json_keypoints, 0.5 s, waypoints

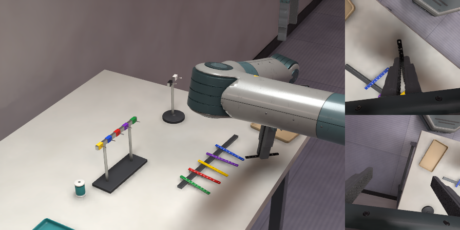R 500 -399 278, 0 0 -100, 0 100 0, 128. L 465 -57 51, 11 0 -99, -63 77 -7, 8. Camera 175 1225 969, 34 -78 -52, -92 -39 -1
{"right": {"points": [500.3, -399.7, 398.0, 500.0, -473.4, 277.8, 500.0, -325.4, 278.1]}, "left": {"points": [451.6, -57.1, 170.3, 455.7, -45.7, 50.1, 473.4, -67.3, 51.9]}}

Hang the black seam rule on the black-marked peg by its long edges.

{"right": {"points": [500.1, -399.5, 398.1, 500.0, -473.4, 278.0, 499.9, -325.4, 278.2]}, "left": {"points": [465.9, -82.2, 173.4, 507.9, -71.5, 61.1, 507.9, -91.5, 60.9]}}
